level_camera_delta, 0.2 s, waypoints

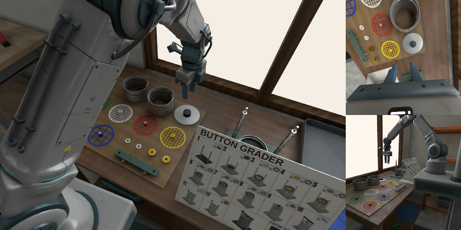R 67 526 527, 0 100 1, 62 -1 78, 34. Base. Camera 753, 1 78 63, 100 -2 0

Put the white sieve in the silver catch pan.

R362552535500532500503 B500500500
